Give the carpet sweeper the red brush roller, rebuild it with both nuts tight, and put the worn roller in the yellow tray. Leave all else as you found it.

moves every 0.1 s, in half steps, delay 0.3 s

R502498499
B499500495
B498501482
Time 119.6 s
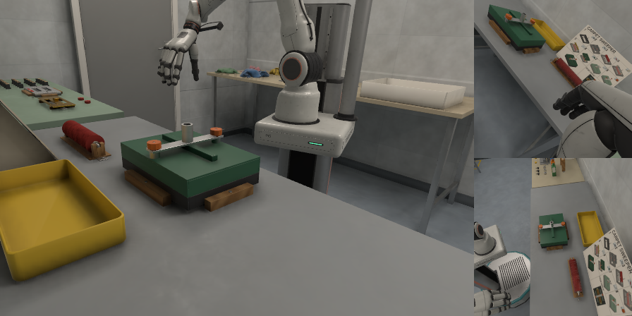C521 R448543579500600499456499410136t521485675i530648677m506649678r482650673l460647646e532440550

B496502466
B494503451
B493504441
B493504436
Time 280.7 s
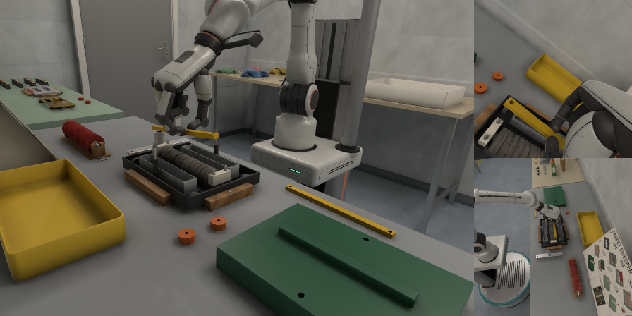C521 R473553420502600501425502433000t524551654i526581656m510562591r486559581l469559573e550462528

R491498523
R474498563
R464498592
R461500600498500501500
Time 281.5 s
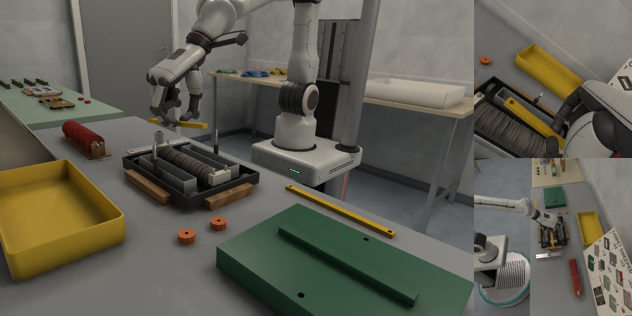C521 R465553439501600500426501433000t524551654i526581656m510564589r486561580l469559572e555461535

R461504597501500502500
R459504598
R461508600
R461514597
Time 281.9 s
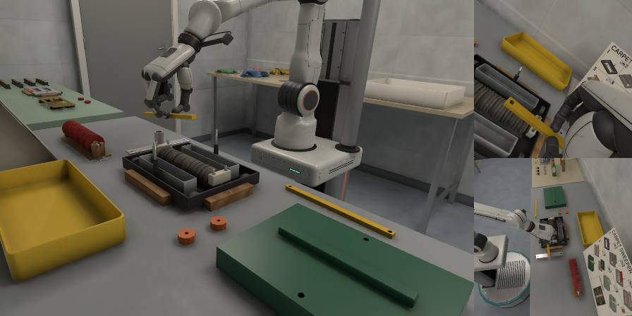C521 R456554460501600499426500433000t524551654i526581656m510564589r486561580l469559572e560461540

R461522594501502502500
R463534590
R463542590
R463542587
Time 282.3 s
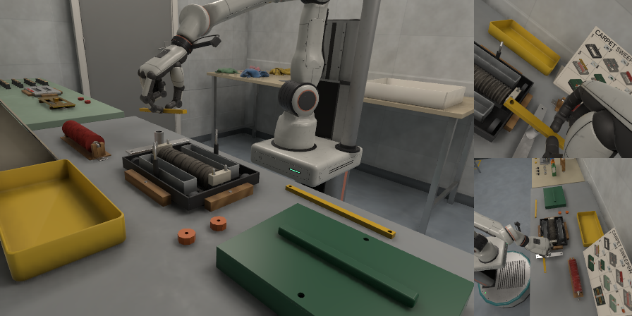C521 R447556482500600498426499433000t524551654i526581656m510564589r486561580l469559572e562462539

R467548582
R470558574
R479566553
R490566526
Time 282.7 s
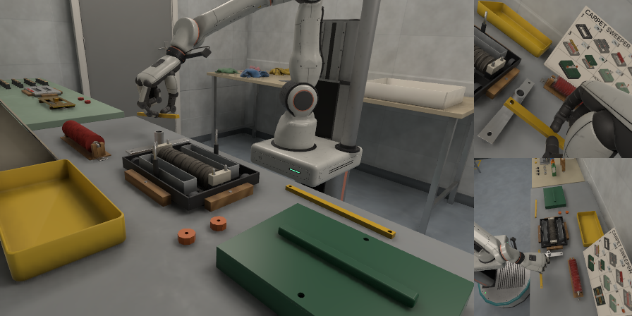C521 R438565501500600498426499433000t524551654i526581656m510564589r486561580l469559572e556461537

R498556510
R501540502
R503520500
hold
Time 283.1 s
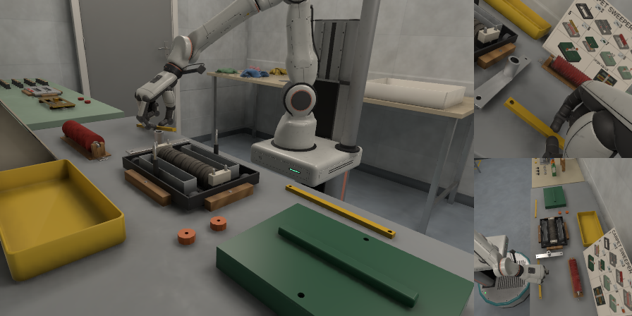C521 R434579511500600498425499433000t524551654i526581656m510564589r486561580l469559572e545462537

hold
R502502499
Rt502509497r499501499
Rt501505499i500495498
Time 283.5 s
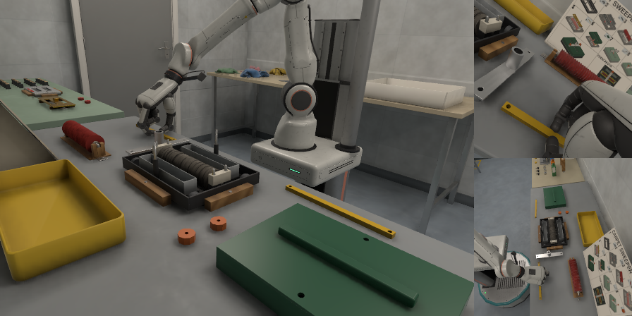C521 R434583511499600499425499433000t524551654i526581656m510564589r486561580l469559572e542462537

Rt499500500i500500501r500499500
Rt500499500i500501500r501499500
Rt500499500i500502500
Rt500498500i500503500
Rt500497499i500503500
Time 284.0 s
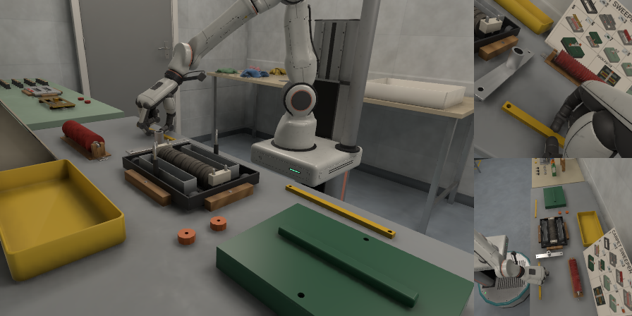C521 R434583511499600499425499433001t524551654i526581656m510564589r486561580l469559572e543462537

Rt500491500i498511501m500499506r500499505l501498504
Rt500484500i498518500m500498510r499498505l500498504
Rt498483505i496525504m499498511r500496506l501497505
Rt497484510i495524509m499500508r500498508l501498506
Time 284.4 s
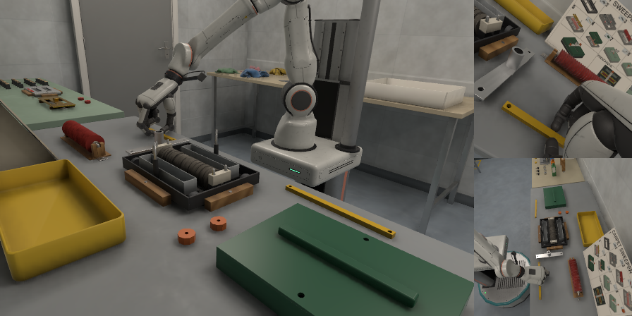C521 R434583511499600499425499433004t524548654i526583655m510564589r487560580l469559572e543462537

Rt500486511i496519510m500500506l501499505
Rt500487509i497513508r499501505l500500505
Rt501487506i498508505m500500502
Rt500489503i499504504r500500502l500500502
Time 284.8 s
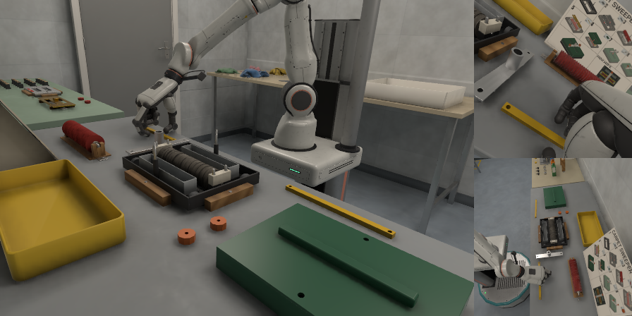C521 R434582511499600499425498434030t523532658i522607659m509561602r487556588l470555579e543462537

R506504501t497490502i499502503r500500501
R506474498t496490501i500500502
R508444481501500502500t497495500i500497501
R511422457504500505500t501504499i501493498
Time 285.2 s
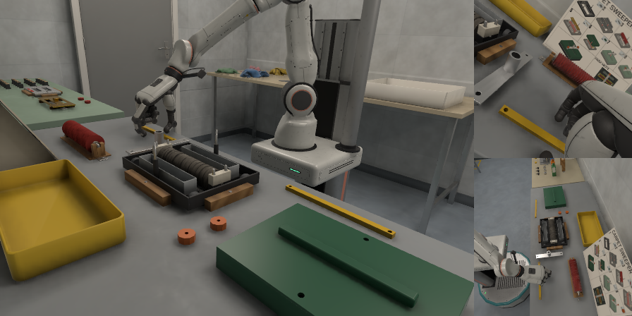C521 R434580511499600499425498433037t522529663i520614666m509562605r486557593l469555584e544462537

R521428434508500506500t503507499i502492497
R526444416511498507500
R529456409511498507500t501503499
R529460409509498508500i500499499
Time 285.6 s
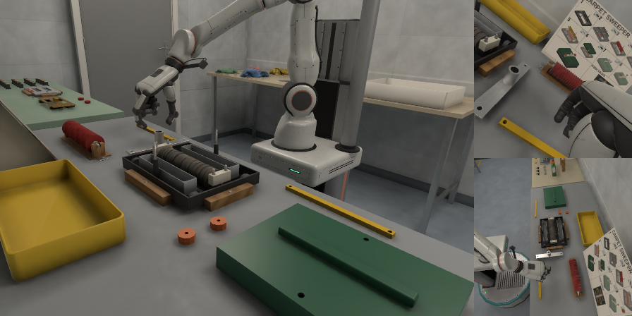C521 R436570506497600500425498433044t519521664i520611667m509562605r486557594l469555584e552462537

R529464406509498511500
R530470405509498511500
R531478402509500508500
R529486401509500508500
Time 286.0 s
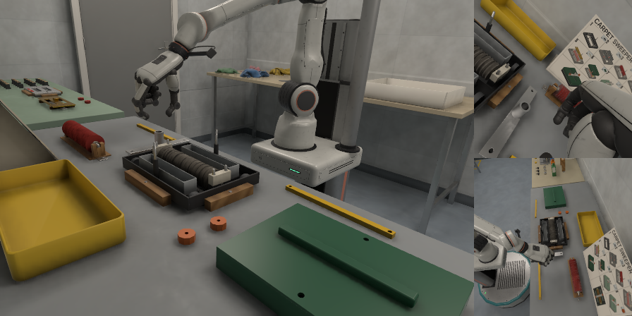C521 R441559488492599509426500433035t521527663i522606665m509562605r486557594l469555584e561461539

R532494401510498510500
R531498402510498510500
R527520413508498509500
R520552437505498506500
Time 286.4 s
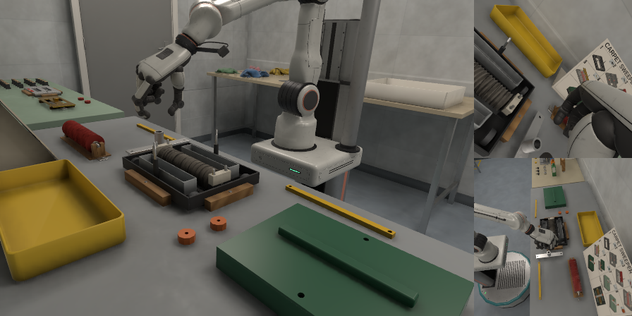C521 R448554464483597519426500432035t521527663i522605664m509562605r486557594l469555584e558461538

R512570464503498503500
R505574488
R500558503
R496538508
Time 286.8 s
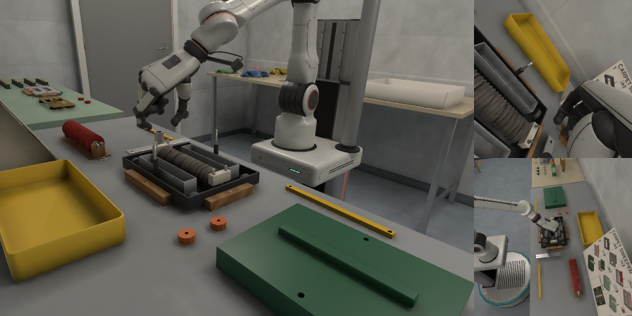C521 R453559449478594525427501432035t521527663i522605664m509562605r486557594l469555584e552462533

R495520509
hold
hold
hold
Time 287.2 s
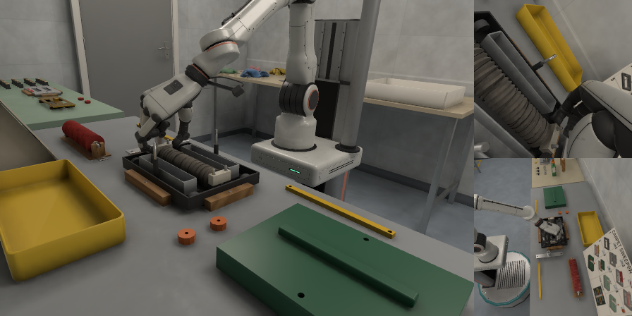C521 R453572447477594525427501432035t521527663i522605664m509562605r486557594l469555584e548462528

hold
Rt501502495i501497495
Rt502505492i502495492
Ri501496494
Rt501504497i501496498
